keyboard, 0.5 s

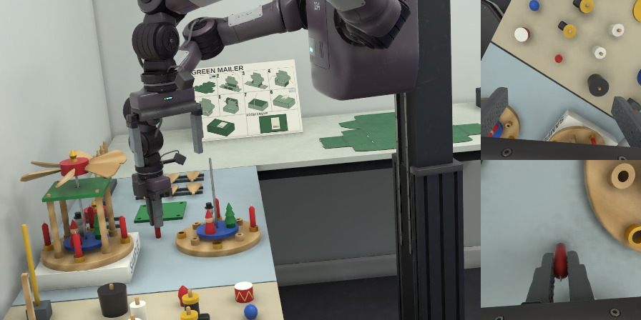R -266 604 1707, 0 100 0, 63 0 -78, 13. L -162 328 1298, 0 100 0, -86 0 -51, 110. Base. Camera 649, -2 26 96, 100 9 0

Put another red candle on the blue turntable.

R> d14 r26 s17 q2 l1 x13
